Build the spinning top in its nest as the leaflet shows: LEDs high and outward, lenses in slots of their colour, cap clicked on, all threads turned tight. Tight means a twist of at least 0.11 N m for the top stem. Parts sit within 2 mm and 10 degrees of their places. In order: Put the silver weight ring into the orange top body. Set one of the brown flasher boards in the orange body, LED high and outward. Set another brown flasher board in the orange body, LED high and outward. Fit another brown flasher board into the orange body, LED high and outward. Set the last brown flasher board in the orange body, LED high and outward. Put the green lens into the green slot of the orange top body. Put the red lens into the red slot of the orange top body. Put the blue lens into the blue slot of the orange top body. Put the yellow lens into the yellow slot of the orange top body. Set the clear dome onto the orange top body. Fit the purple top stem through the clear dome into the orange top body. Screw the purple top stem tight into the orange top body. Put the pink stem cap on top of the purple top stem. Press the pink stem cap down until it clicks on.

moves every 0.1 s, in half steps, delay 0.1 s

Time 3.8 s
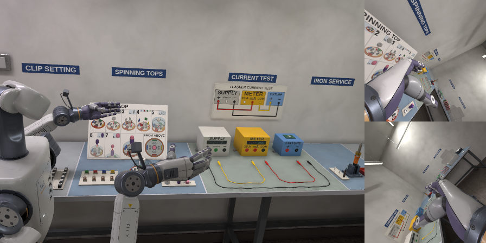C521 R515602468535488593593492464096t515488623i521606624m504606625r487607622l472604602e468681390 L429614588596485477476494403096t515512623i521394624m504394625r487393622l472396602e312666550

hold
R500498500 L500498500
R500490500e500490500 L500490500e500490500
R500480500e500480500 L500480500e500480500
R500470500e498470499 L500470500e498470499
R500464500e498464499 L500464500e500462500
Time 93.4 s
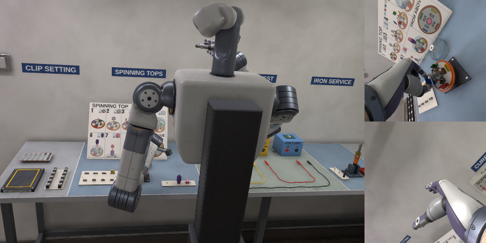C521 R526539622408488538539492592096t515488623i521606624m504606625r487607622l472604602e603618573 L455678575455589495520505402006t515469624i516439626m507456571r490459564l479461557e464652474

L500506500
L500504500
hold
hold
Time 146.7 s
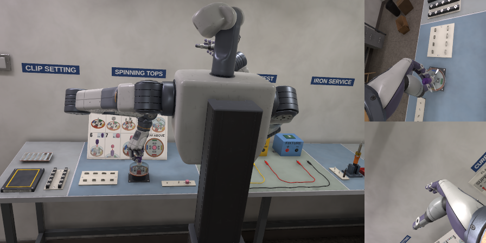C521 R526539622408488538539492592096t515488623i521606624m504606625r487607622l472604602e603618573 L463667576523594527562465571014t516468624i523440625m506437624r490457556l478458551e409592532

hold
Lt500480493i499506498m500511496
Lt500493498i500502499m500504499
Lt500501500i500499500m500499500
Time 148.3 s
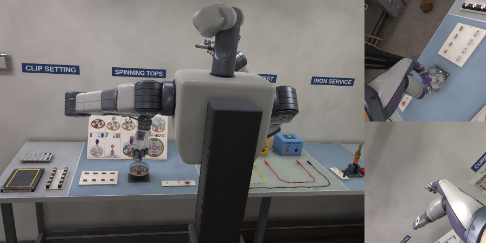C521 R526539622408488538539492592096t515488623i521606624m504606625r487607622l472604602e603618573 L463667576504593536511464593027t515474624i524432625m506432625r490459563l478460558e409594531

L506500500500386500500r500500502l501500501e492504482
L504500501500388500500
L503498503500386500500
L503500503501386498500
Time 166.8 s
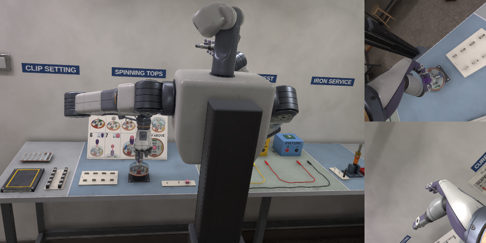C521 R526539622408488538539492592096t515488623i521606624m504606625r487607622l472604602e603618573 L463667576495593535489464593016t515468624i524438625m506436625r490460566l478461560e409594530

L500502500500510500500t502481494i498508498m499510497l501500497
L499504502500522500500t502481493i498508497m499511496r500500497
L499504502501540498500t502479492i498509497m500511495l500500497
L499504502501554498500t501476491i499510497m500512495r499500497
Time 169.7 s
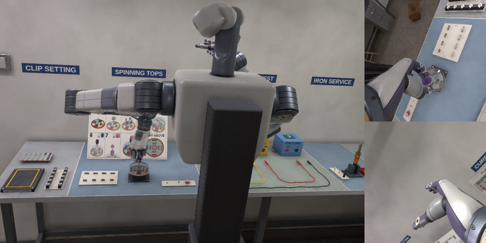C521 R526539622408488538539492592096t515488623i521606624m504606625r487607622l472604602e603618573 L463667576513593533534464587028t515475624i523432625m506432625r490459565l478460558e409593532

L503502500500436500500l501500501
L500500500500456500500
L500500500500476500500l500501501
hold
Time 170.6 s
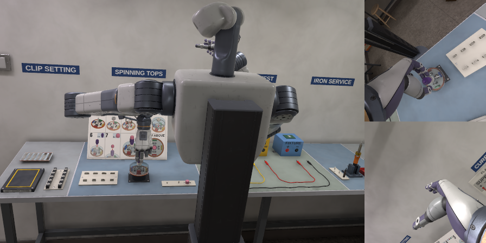C521 R526539622408488538539492592096t515488623i521606624m504606625r487607622l472604602e603618573 L463667576495593535489464593026t515474624i524433625m506433625r490459566l479461560e409595530

Lt500496500i500504500m500500499
Li500504500
Lt499496500i500499500
Lt500491497i499504498m500506498r500500499l500500499
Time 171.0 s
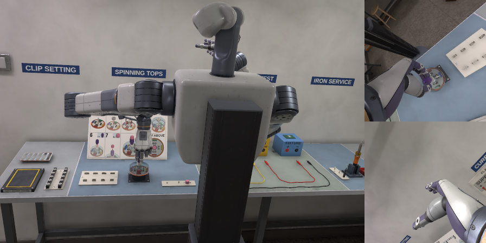C521 R526539622408488538539492592096t515488623i521606624m504606625r487607622l472604602e603618573 L463667576495593535489464593018t515469624i524437626m506435625r490459566l479461560e409595530

Lt502481493i498510496m500511496r500500497l501500497
Lt502480492i498512496m500513495
Lr500500497l501499497
L500500500501506498500r500500497
L499502502501516498500r500500497l500500498e500490506
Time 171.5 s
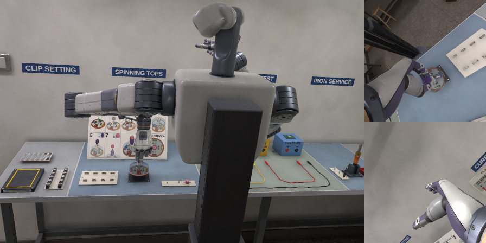C521 R526539622408488538539492592096t515488623i521606624m504606625r487607622l472604602e603618573 L463667576495594535489465593015t516467624i523439624m506436625r490460563l479461556e409595530

L497502500502532501500t502477491i498511496m499514494r500500497l500500498
L496504502502546501500t502474489i498513496m499515494l500499498
L496504502502556501500t502471487i498514495m500516493r500499497l500499498
L496504502500560500500l500499498
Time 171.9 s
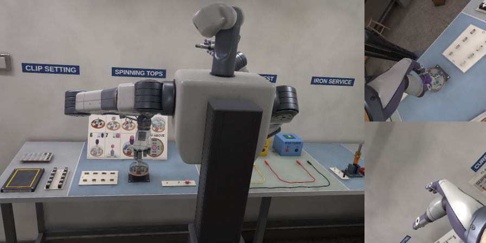C521 R527539622408488538539492592096t515488623i521606624m504606625r487607622l472604602e603618573 L463668576503593535508464593014t518467624i523439624m505437624r490460559l479460554e409593531

L495502503502560501500t498472488i498515495
L493502505502560501500m500513494r499499499l500499499
L495502506502552501500t493472487l500499499
L495504506502542501500i497516494m500509496r499499499
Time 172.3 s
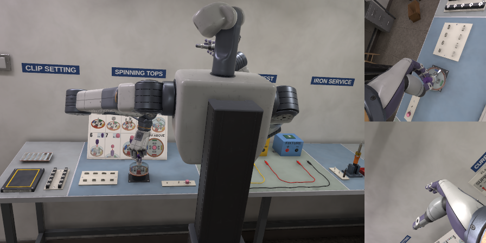C521 R527539622408488538539492592096t515488623i521606624m504606625r487607622l472604602e603618573 L463667576518594531545465582012t524466623i524438625m506441624r490459557l478459552e409592532

L495504506503528500500t490472487r500499499
hold
Lt488473487i499518493
Lt487473487
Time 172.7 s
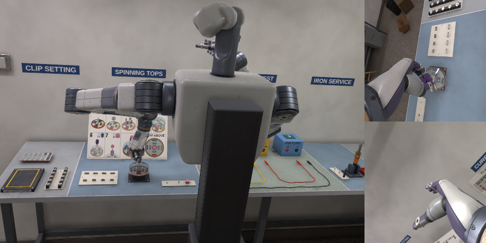C521 R527539622408488538539492592096t515488623i521606624m504606625r487607622l472604602e603618573 L463667576524594526561465571011t525466623i522437625m505443623r490457556l478458551e409591532

hold
Lt495486495i499509497m500504498
Lt501500500i499500500m500500501
Lt500502500i499497500m500498500
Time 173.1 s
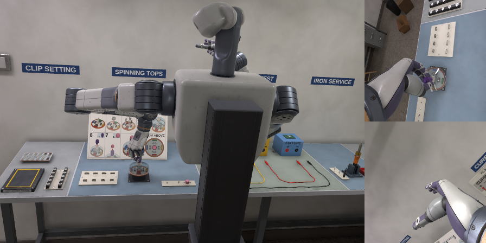C521 R527539622408488538539492592096t515488623i521606624m504606625r487607622l472604602e603618573 L463668576524594526561465571011t524466623i524438625m505443623r490457556l478458551e409591532

Lt499503500i499496500m500495500
L497504503502500501500t499504500i500496500m500494500
Lt499503500i500497500m500495501
L499502502m500496501
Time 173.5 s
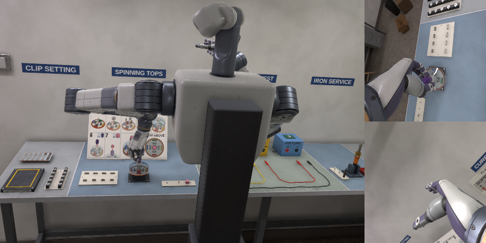C521 R527539622408488538539492592096t515488623i521606624m504606625r487607622l472604602e603618573 L463668576524593527561464571018t525470623i523433625m505440623r490457556l478458551e409591532

Li500502500
L500488500i500502500
L500470500
L511454499499486502500t497502501m501498501r500502502l500501501
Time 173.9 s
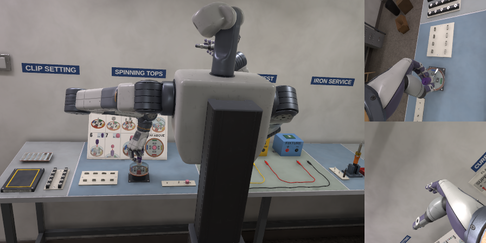C521 R526539622408488538539492592096t515488623i521606624m504606625r487607622l472604602e603618573 L463667576523593527561464571022t525471623i523433625m505436624r490457556l478458551e409591532

L532446497497462503500t494502501i500499500m501497501r500502506l501502505
L551456494495434503500t493502501i501499501m501497501l500501504
L562476493492410503500m501498501l500501502e529514536
L565496493489394501500t497501500r500500502l501502503e529520531
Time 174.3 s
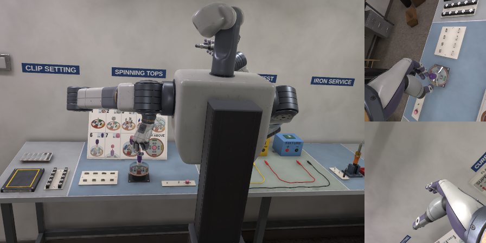C521 R526539622408488538539492592096t515488623i521606624m504606625r487607622l472604602e603618573 L468657576515594530542466584025t519473624i523433625m506433625r490460561l478460555e411590536

L565504496489388498500t498501500m500499500r500500502e524522521
L562508496489388498500m500499500r500500502
L559512496490388496500i500499500r500500502l500500502
L559516496491386495500t499500500r500500502
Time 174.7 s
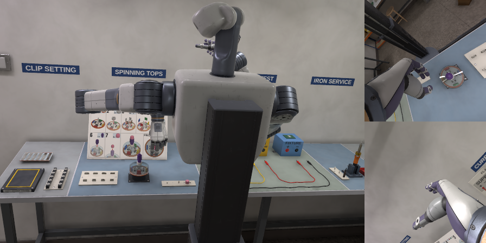C521 R526539622408488538539492592096t515488623i521606624m504606625r487607622l472604602e603618573 L480657575492597525471474592027t516474624i524432626m506432625r490460564l479462557e416594541

L558516498492388491500r500500502
L555518498494388489500l500499501
L554520497496388489500e482520463
L554522497499388489500
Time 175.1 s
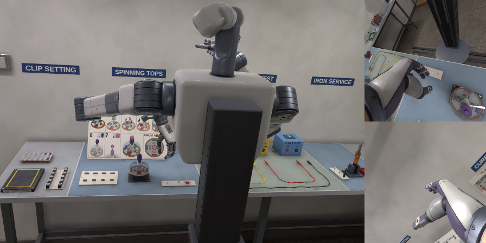C521 R526539622408488538539492592096t515488623i521606624m504606625r487607622l472604602e603618573 L492661573483598508413481545028t515475624i524431626m506432625r490460566l479462559e415601537

L552524495502390489500e493546451
L553526494505394488500e511586435
L553530494506394490500e528600434
L553534494508392491500e546602442
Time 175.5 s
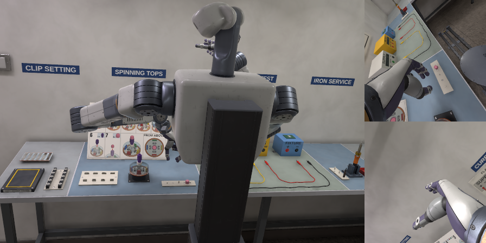C521 R526539622408488538539492592096t515488623i521606624m504606625r487607622l472604602e603618573 L504666572489599496405488470028t515475624i524431626m506432625r490460566l479461560e415611528

L553540494511392494500
L555548495511398494500
L553560494511410496500
L542564494510432498500
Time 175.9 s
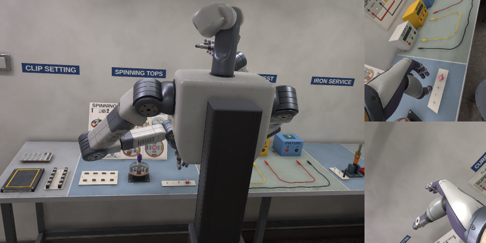C521 R526539622408489538539492592096t515488623i521606624m504606625r487607622l472604602e603618573 L515674571499600496451496413028t515475624i524431626m506432625r490460566l479461560e428632517

L525556496507462501500
L508540499
L500522500
hold
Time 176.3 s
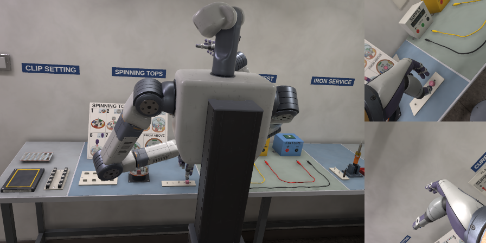C521 R527539622408488538539492592096t515488623i521606624m504606625r487607622l472604602e603618573 L521685570500600500481500402028t515475624i524431626m506432625r490460566l479461560e442643509

hold
hold
L500512497
L500524497
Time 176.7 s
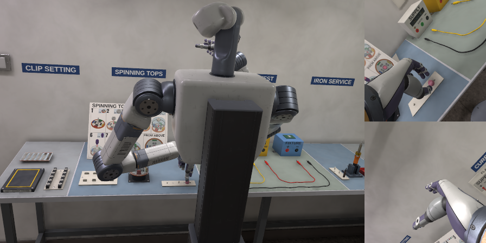C521 R526539622408488538539492592096t515488623i521606624m504606625r487607622l472604602e603618573 L521686570500600500481500402028t515475624i524431626m506432625r490460566l479461560e442643509

L498528499
L500524500
L500514500
hold
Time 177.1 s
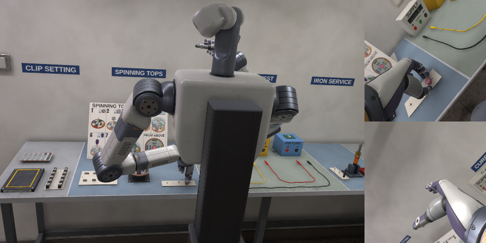C521 R526539622408488538539492592096t515488623i521606624m504606625r487607622l472604602e603618573 L521691570500600500481500402028t515475624i524431626m506432625r490460566l479461560e442644507

hold
Lt500495500i500506500m500505500
hold
Lt500495500i500507500m500505500
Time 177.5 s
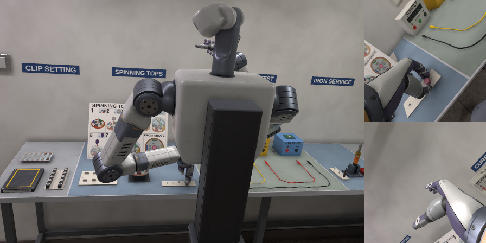C521 R526539622408488538539492592096t515488623i521606624m504606625r487607622l472604602e603618573 L521691570500600500481500402023t515472624i524434626m506434625r490460566l479461560e442644507

Lt500496500i500507500m500505500
Lt500496500i500507500m500505500
Lt500498500i500503499m500505500
Li499504499m500501500
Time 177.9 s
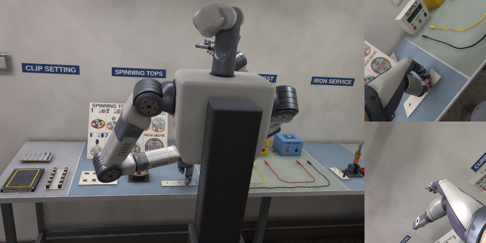C521 R526539622408488538539492592096t515488623i521606624m504606625r487607622l472604602e603618573 L521691570500600500481500402013t515469625i524441627m506440626r490460566l479461560e442644507

Lt500493498i499505498m500502498r500500499l500500499
Lt501491497i499506498r500500497l501500497
Lm500503498
Lt501493498r500500497l501499497
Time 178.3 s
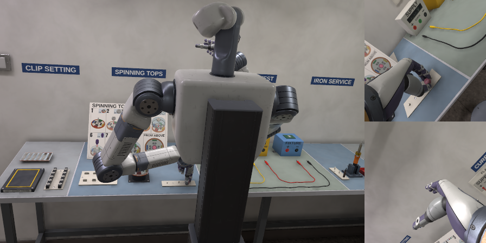C521 R526539622408488538539492592096t515488623i521606624m504606625r487607622l472604602e603618573 L521691570500600500481500402012t515467624i524442626m506440625r490460564l479461558e442644507

Lr500500497
Lr500500497l500500498
L501498498r500500497l500500498
L500482497e495496509
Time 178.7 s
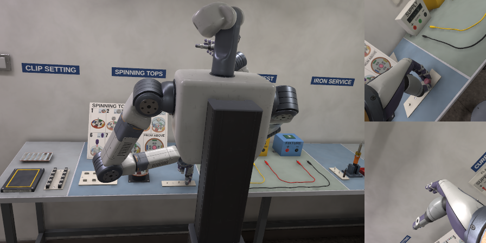C521 R526539622408488538539492592096t515488623i521606624m504606625r487607622l472604602e603618573 L521691570500600500481500402012t515467624i524442626m506440625r490460561l479460555e442644507

L496460499e490492515
L478432504500504500500m500503499r500499498l500499499e471480517
L457414507500508500500t501495499i499504499m500502500r500499499e451466516
L427410510500516500500r500499500e419442514
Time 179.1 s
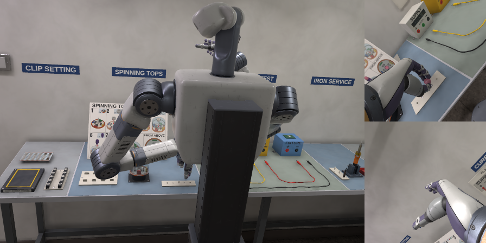C521 R527539622408488538539492592096t515488623i521606624m504606625r487607622l472604602e603618573 L518681570500600500479500402012t515468624i524442626m506440625r490459558l479459553e439642509

L403414510500524500500t501494498m500503499
L387426513500530500500t501493498
L380436515498534499500
L375448515497536500500r499499499
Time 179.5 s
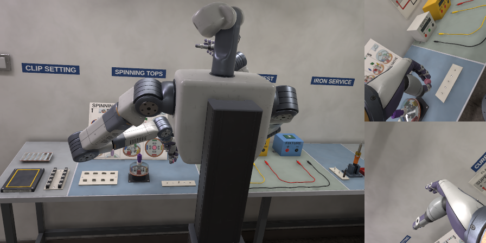C521 R526539622408488538539492592096t515488623i521606624m504606625r487607622l472604602e603618573 L498665572500600501462501407012t515468624i524442626m506440625r490459559l479459553e419627510

L373456514499536502500
L376468514500534500500
L386480514500530497500
L416496511498520499500
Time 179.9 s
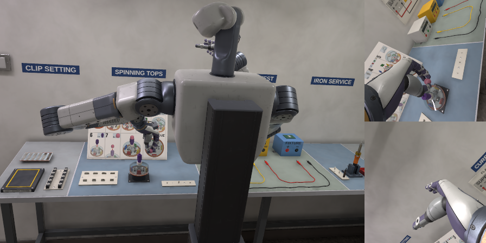C521 R526539622408488538539492592096t515488623i521606624m504606625r487607622l472604602e603618573 L473656575499600500440500420012t515468624i524442626m506440625r490458558l478459553e400600501

L448510508500510500500l500500499
L479512503500504500500
Lt501495499m500502499
Lr500500501l501500501
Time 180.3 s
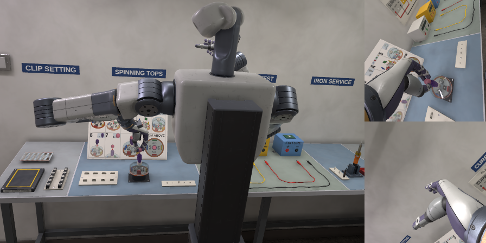C521 R526539622408488538539492592096t515488623i521606624m504606625r487607622l472604602e603618573 L463657576500600500435500424012t515468624i524442626m506440625r490458558l478459552e397591496

L501500498
Li499503499
hold
hold
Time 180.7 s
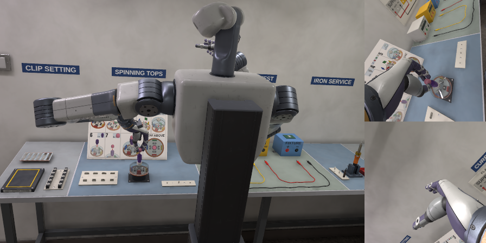C521 R526539622408488538539492592096t515488623i521606624m504606625r487607622l472604602e603618573 L463657576500600500435500424012t515469624i524442626m506440625r490458559l479459553e397591496

L499504502
L499508504
L500510503
L500508503
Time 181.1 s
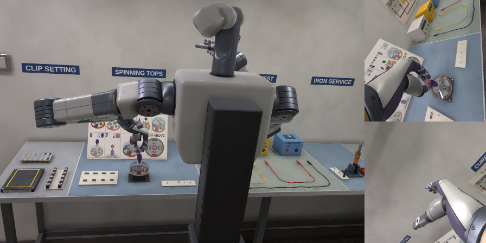C521 R526539622408488538539492592096t515488623i521606624m504606625r487607622l472604602e603618573 L463658577500600500435500424012t515469624i524442626m506440625r490458559l479459553e397592496

L500506500
hold
hold
hold
L499504502
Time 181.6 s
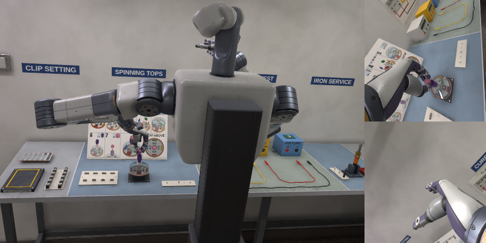C521 R526539622408488538539492592096t515488623i521606624m504606625r487607622l472604602e603618573 L463659577500600500435500424012t515469624i524442626m506440625r490458559l479459553e397592496

L499510502
L499512502
L500510500
Lt500493498l500500501
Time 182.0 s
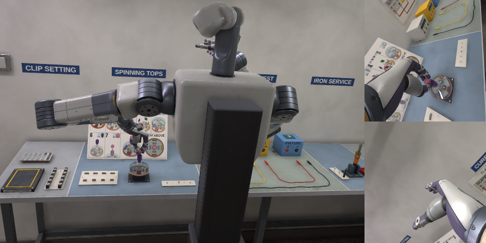C521 R526539622408488538539492592096t515488623i521606624m504606625r487607622l472604602e603618573 L463661577500600501435500424012t515468624i524442626m506440625r490458559l479459553e398593497

hold
Lt501492498i499503499m500503499r500500499l501500500
Lt501493498i499504499l501500499
hold
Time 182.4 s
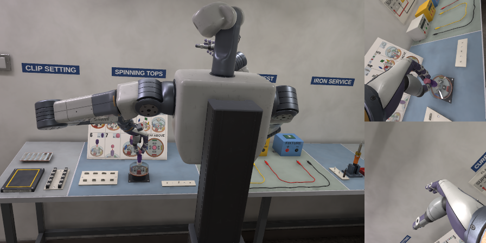C521 R526539622408488538539492592096t515488623i521606624m504606625r487607622l472604602e603618573 L463661577500600501435500424011t515467624i524442626m507440625r490458559l479459553e398593497

L498498499r500500499l500500499
L498492499
hold
hold
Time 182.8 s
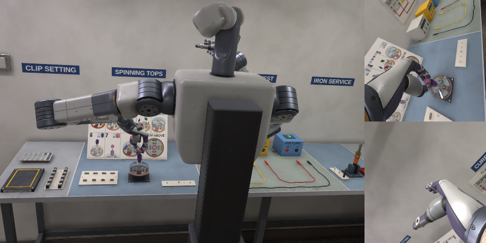C521 R526539622408488538539492592096t515488623i521606624m504606625r487607622l472604602e603618573 L463660577500600500435500424011t515467624i524442626m507440625r490458558l478459552e398593496

hold
L500500500514500496500
L500500497527500494500
L500502494522500496500
L500504497510502498500
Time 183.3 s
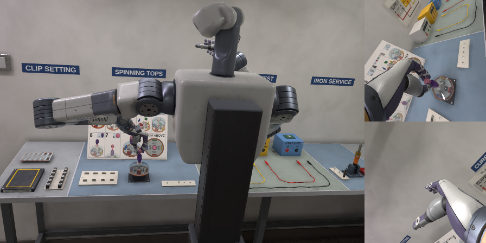C521 R526539622408488538539492592096t515488623i521606624m504606625r487607622l472604602e603618573 L463660577502600509435508424011t515467624i524442626m507440625r490458558l478459552e397591493

hold
L500502503
hold
hold
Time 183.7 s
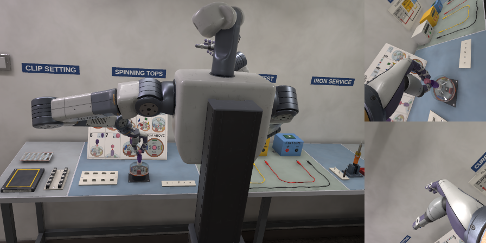C521 R526539622408488538539492592096t515488623i521606624m504606625r487607622l472604602e603618573 L463661577503599514434512425011t515467624i524442626m507440625r490458558l478459552e397590492

hold
L500504500
L502508501
L502510501
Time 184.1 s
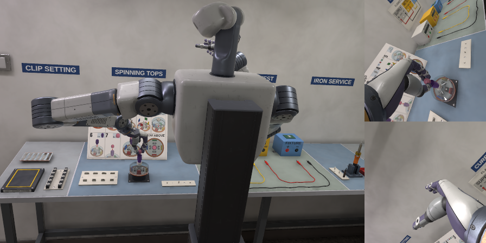C521 R526539622408488538539492592096t515488623i521606624m504606625r487607622l472604602e603618573 L463661577503599514434512425011t515467624i524442626m507440625r490458558l478459552e397590492

L500512500
hold
hold
hold
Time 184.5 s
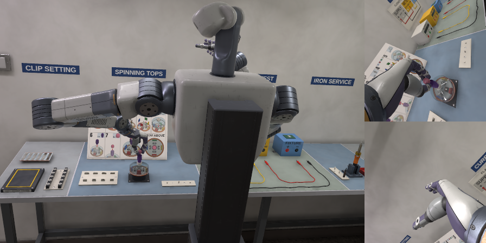C521 R526539622408488538539492592096t515488623i521606624m504606625r487607622l472604602e603618573 L463661577503599514434512426011t515467624i524443626m507440625r490458558l478459552e397591492

L500500500
L500494500
L500494500
hold
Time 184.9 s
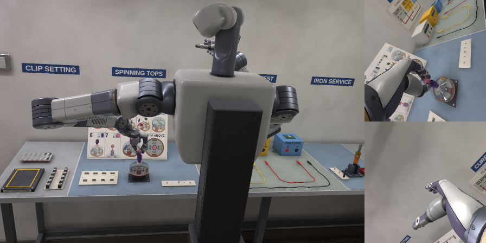C521 R526539622408488538539492592096t515488623i521606624m504606625r487607622l472604602e603618573 L463661577503599513434512425011t515467624i524442626m507440625r490458558l478459552e397590492

hold
hold
L500500497
L500498497
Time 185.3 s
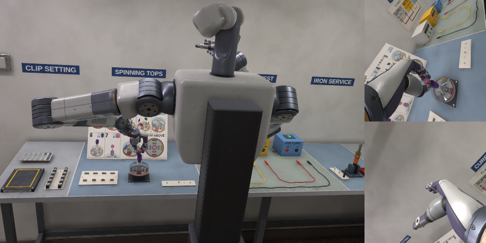C521 R526539622408488538539492592096t515488623i521606624m504606625r487607622l472604602e603618573 L463660577503599513434512425011t515467624i524442626m507440625r490458558l478459552e397590492

L500498497
hold
hold
hold
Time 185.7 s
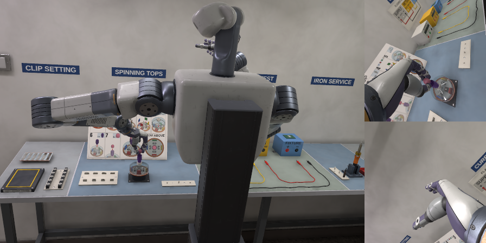C521 R526539622408488538539492592096t515488623i521606624m504606625r487607622l472604602e603618573 L463660577503599513434512425011t515467624i524442626m507440625r490458558l478459552e396590492

hold
L500506500
L500510500
L500512500
L500510500
hold
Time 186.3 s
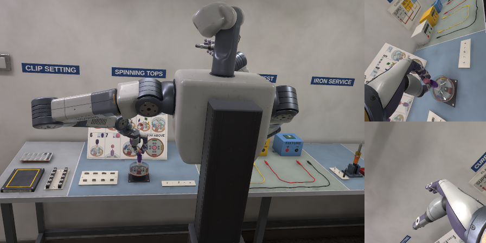C521 R526539622408488538539492592096t515488623i521606624m504606625r487607622l472604602e603618573 L463661577503599514434512425011t515467624i524442626m507440625r490458558l478459552e397590492

hold
hold
L500500500
L500492500
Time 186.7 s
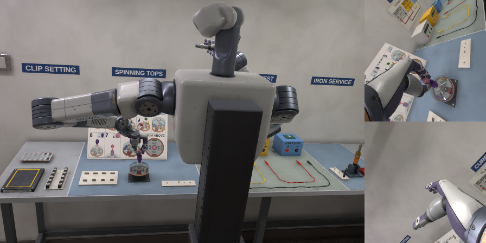C521 R526539622408488538539492592096t515488623i521606624m504606625r487607622l472604602e603618573 L463661577503599514434512426011t515467624i524442626m507440625r490458558l478459552e397590492

L500492500
hold
hold
hold
